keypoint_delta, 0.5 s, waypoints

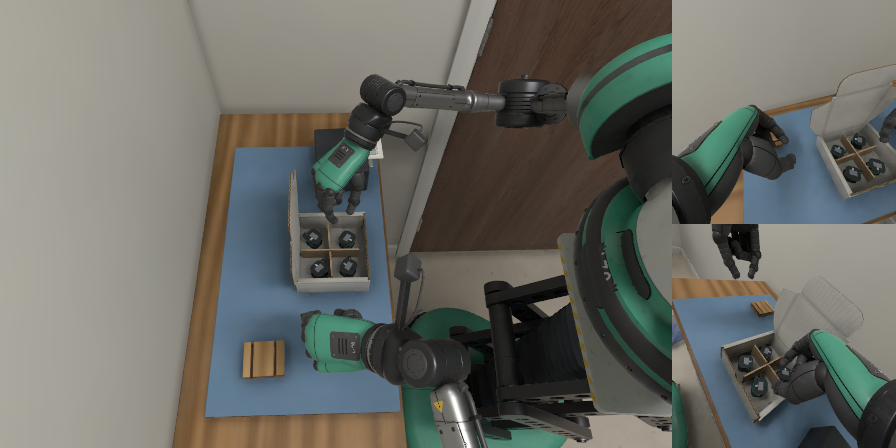R 18 683 418, 6 97 -24, -80 -10 -59, 11, tips 15 29 124, 15 66 125, 6 43 74, -10 41 66, -21 39 59. L -6 637 209, -7 86 51, 100 3 8, 8, tips 15 -30 124, 16 -63 125, 6 -44 74, -10 -40 66, -22 -39 59. Base. Camera 799, 1 87 50, 100 -1 0

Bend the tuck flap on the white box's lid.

R476476559492473419495469438t500506499i500494499m500500499r500500499l500500499 L472516511456462546467463536t500499500i499501500m500501501r500501501l501500501 B500500500
